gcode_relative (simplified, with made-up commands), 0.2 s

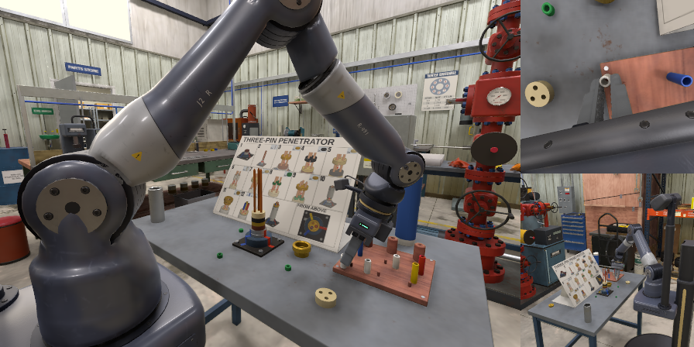R 459 -207 43, -4 34 -94, 100 10 0, 12. Base. Camera -39 -364 319, 76 62 -18, 63 -78 -1

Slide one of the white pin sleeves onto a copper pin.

G91 G1 X-0.5 Y6.8 Z25.8 A0.0 B0.0 C0.0 S9.8
